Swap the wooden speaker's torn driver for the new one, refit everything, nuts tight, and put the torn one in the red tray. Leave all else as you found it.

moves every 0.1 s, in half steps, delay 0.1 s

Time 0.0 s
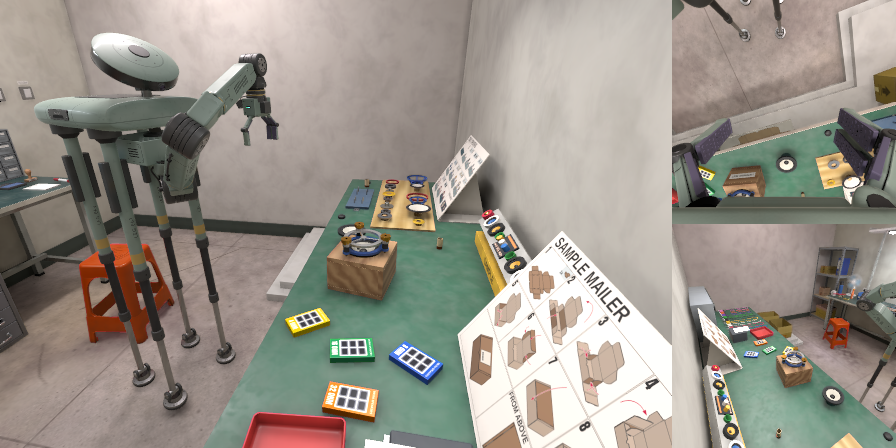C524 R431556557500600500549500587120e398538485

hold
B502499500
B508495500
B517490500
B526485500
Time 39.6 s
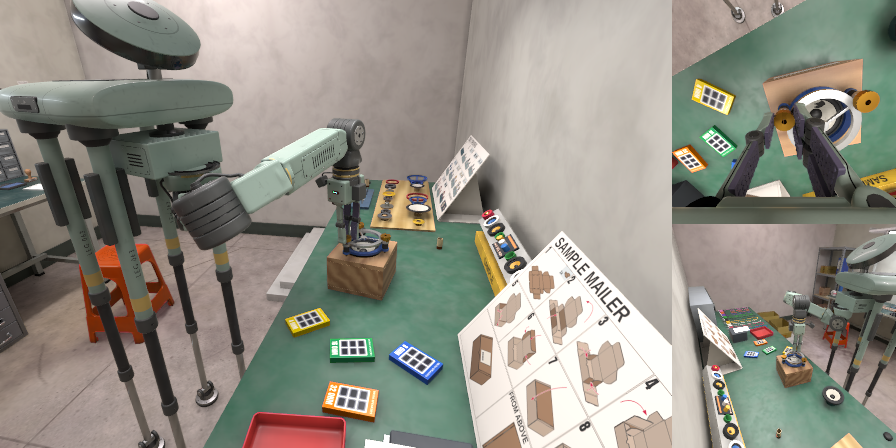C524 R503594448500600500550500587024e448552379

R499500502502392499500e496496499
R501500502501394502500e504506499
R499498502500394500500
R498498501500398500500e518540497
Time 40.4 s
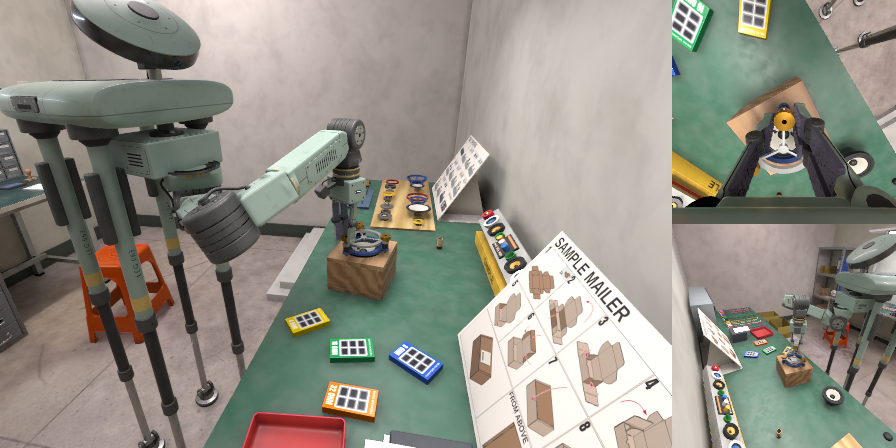C524 R503594448500600500438500578024e451558378

hold
hold
R498492501500504500500
R500482500500510500500
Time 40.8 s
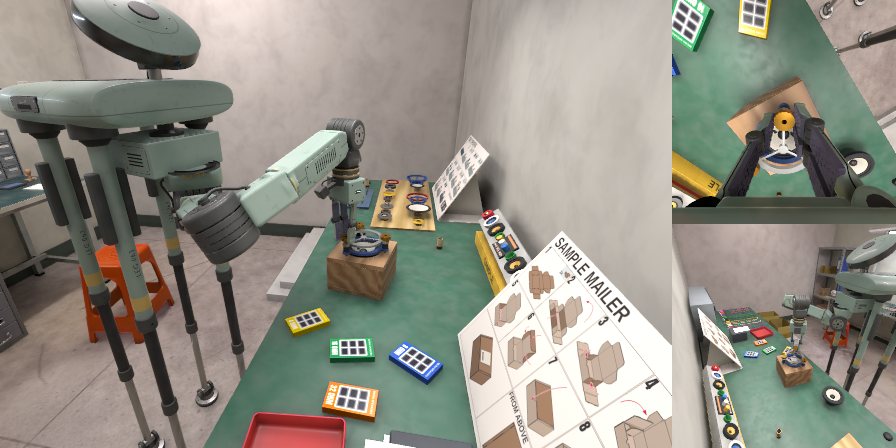C524 R503594448500600500438500578024e451558378

R502472493500536500500
R505470480500566500500
R507480459500590500500e457456494
R511496438500600500500e444464487
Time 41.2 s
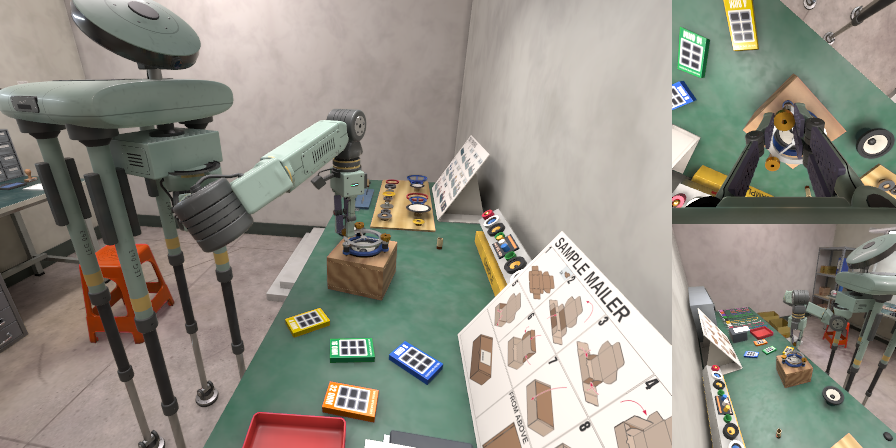C524 R503588445500600500468500595024e448553379

R513516430502606499500e442476486
R512534432502606499500e449484488
R512550440500606500500
R510560449500606500500
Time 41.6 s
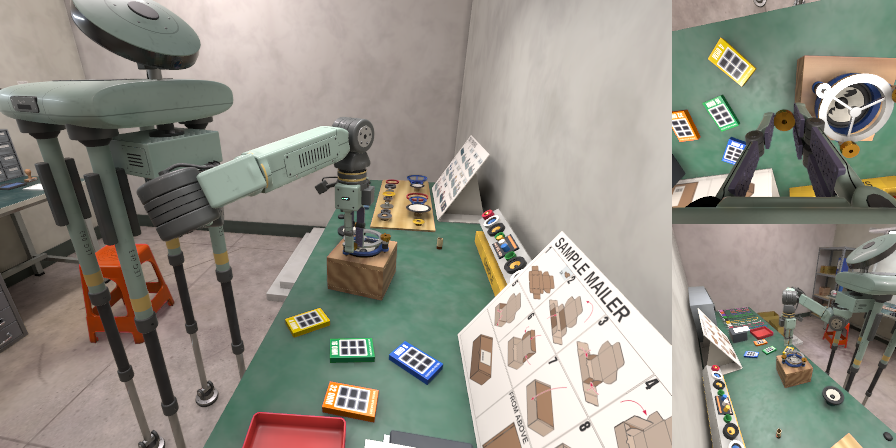C524 R506593431500600501545500589024e437547376

R508568456498608501500
R506570463498606499500e484522488
R504572472499606498500e490532486
R505570480500604500500e493518491
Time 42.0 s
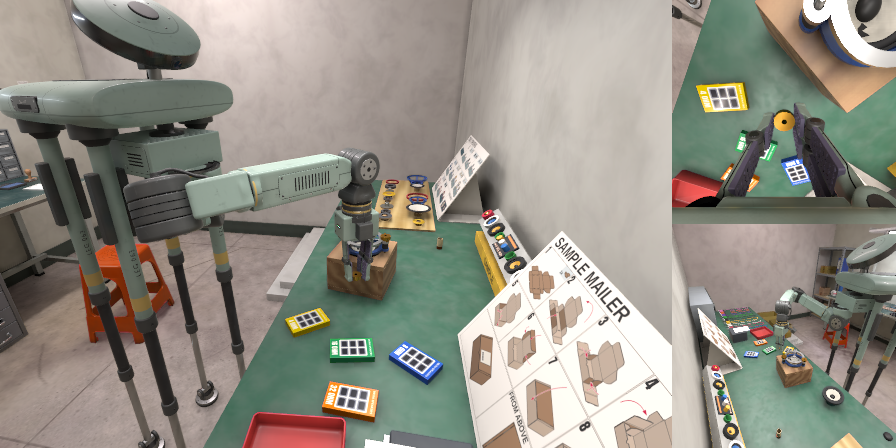C524 R508608422500600500595500530024e432548374

R502570487500600500500
R502572491500594500500
R501558496499570498500
R499542498499546498500
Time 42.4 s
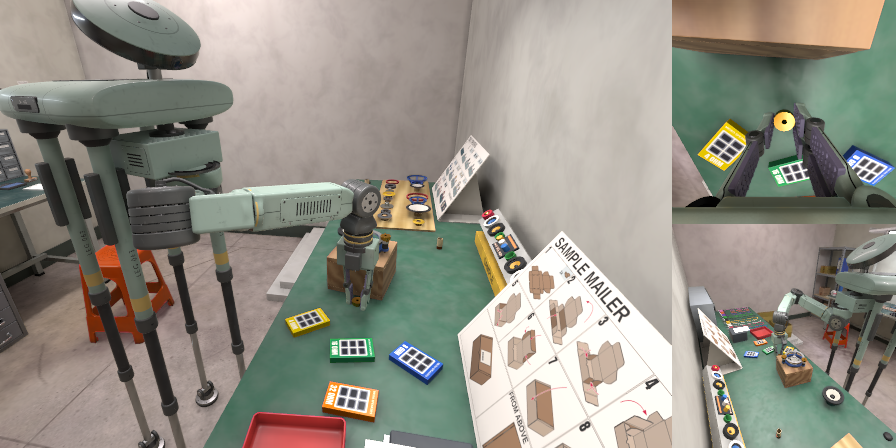C524 R508624419499600500592501461024e431551373

R500528500500522500500
R500520500
R500510500
hold
